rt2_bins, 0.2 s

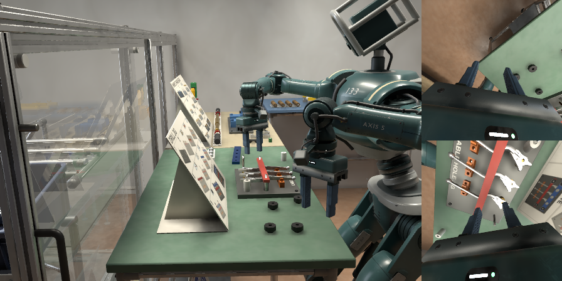R 393 -155 116, -3 6 -100, 82 57 1, 46. L 297 402 133, 0 0 -100, 62 -79 0, 56. Base. Camera 505 1224 493, 3 -97 -24, -100 -2 -4

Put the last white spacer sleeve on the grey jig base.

0 113 94 130 128 127 144 148 128 128 128 128 128 128 125 128 128 128
